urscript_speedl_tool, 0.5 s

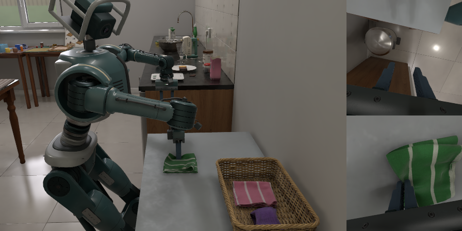R 15 621 1148, 1 99 -16, 4 -16 -99, 4. L -38 504 1499, 0 100 -1, -100 0 -1, 40. Base. Camera 1395, 0 36 93, 100 1 0

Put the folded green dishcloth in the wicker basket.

speedl(in_tool([0.001, 0.015, -0.023, -0.01, 0.00, 0.00]), a=5) # right
rq_move(255) # right
speedl(in_tool([0.000, 0.000, 0.000, 0.00, 0.00, 0.00]), a=5) # left
rq_move(162) # left
set_base([0.000, 0.000, 0.000])
